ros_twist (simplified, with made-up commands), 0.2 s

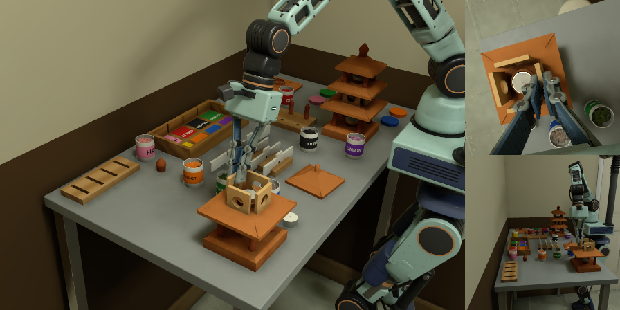R 304 533 162, 0 32 -95, 100 -1 0, 6. Base. Camera -194 1317 748, 47 -72 -51, -83 -56 4

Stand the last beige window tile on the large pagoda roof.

twist: {linear: {x: -0.002, y: 0.017, z: -0.017}, angular: {x: -0.22, y: -0.01, z: 0.04}}
gripper: {position: 0.000}
cmd_vel: {linear: {x: 0.000, y: 0.000}, angular: {z: 0.00}}
